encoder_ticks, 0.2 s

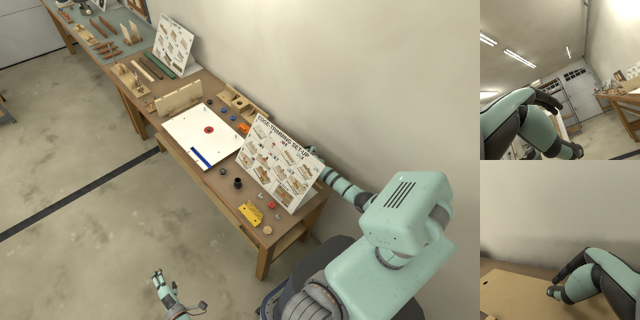R joints 27 16 -2 61 -22 -52 143, 622 -391 43, 79 7 -61, 10 -100 1, 0, tips 12 30 105, 13 47 106, 5 37 62. L joints -23 36 21 106 117 -15 -46, 391 492 172, 77 -20 -61, -64 -30 -71, 60, tips 12 -3 104, 18 -76 105, 4 -76 105. Torso joints 327. Base. Camera 38 419 1182, 50 -34 -80, -57 -82 0
2353,2229,2028,2748,1795,1458,3680,0,12,30,105,13,47,106,5,37,62,1783,2458,2290,3251,3374,1877,1521,60,12,-3,104,18,-76,105,4,-76,105,327,0,0,2048

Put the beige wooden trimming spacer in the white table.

2350,2227,2026,2744,1776,1470,3698,26,12,11,105,13,68,106,5,37,62,1784,2458,2290,3250,3374,1877,1520,61,13,-3,104,18,-76,105,3,-77,105,327,0,0,2048
